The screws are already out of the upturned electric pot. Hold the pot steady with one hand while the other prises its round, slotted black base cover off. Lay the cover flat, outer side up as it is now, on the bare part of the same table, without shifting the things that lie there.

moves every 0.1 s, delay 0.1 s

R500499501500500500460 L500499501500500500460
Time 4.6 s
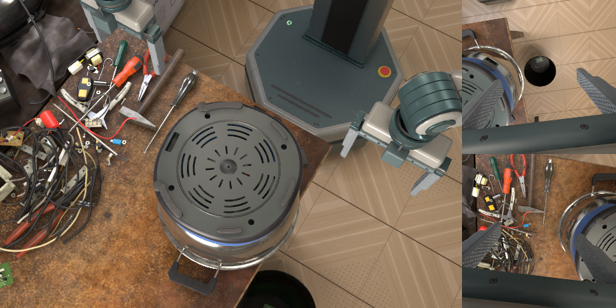C569 R452736395500600500585500447128e436685478 L568735333500600500585500447128e648678362

R502499501500502500460 L500500503500501500460
R503500502499506499460 L499501506499502500460
R507501502497514498460 L497505512498505501460
R511502502496523497460 L494508518496508501460
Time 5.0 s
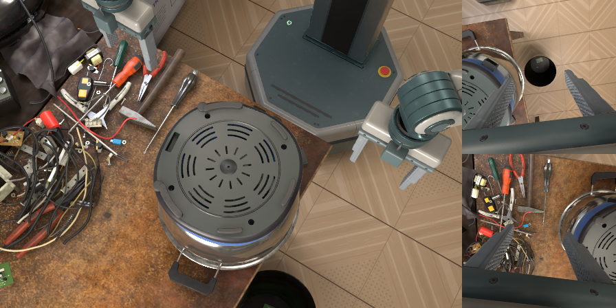C569 R452737395500600500583500444072e436685478 L568735333500600500584500446074e648678362

R516503502494535495500 L490514527495513501485
R521505501493547493500 L487518535493517501500
R525506501492557491500 L485523542493520502500
R528507501492563488500 L483526547492522502500
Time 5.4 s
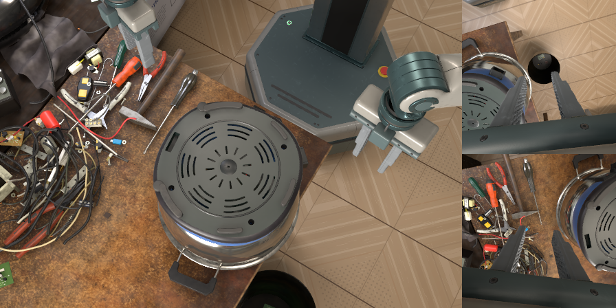C569 R457738395504600493556492418046e434686481 L565740341499600494576497435044e649679362

R530507501493565486500 L482528549491523502500
R530507501493565484500e492510516 L481528549491524502500
R529507501493565482500e492510517 L480529548492524503500
R528508500494565481500e492509518 L480529547492524503500
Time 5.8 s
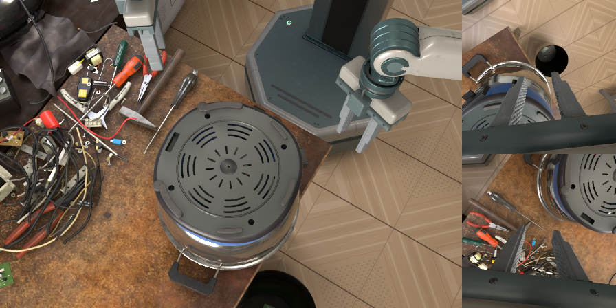C569 R466740395508598481490481402046e431690486 L559748355495599485558491419044e648683361

R528508500494564479500 L480529547492524503500e482512496
R528507500494562477500 L481529547492523502500e477511496
R528507500495561476500 L481529545492523502500
R528507500495560475500 L480530544492523502500
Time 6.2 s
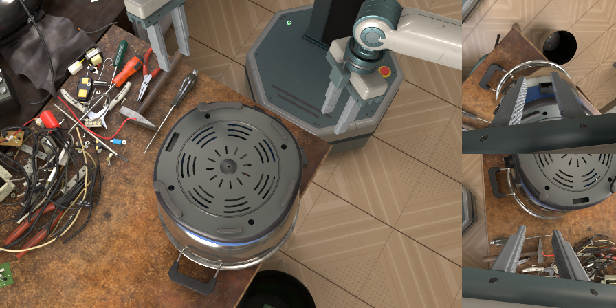C569 R475743395511593466422487439046e428693493 L552759371487597478534483407044e641687360

R527507499495559473500 L480531543492523502500
R527507498495558472500 L479532543492523502500
R527509498495558470500e501550500 L478533543491523503500
R528509497495559468500e507573493 L477535542491523503500
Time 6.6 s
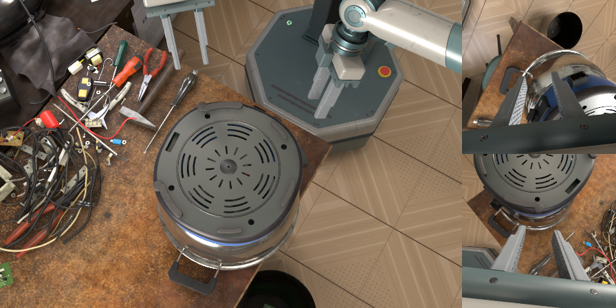C569 R482746395512589455401508489046e427697495 L546768382480594474514476404044e634691359

R527511497494560465500e513587491 L476538541491524503500
R525510495494560464500e516577490 L475540538491524502500
R523511494494559463500e517565492 L474543534491524502500
R523512492493556462500e518556492 L474544529491524503500
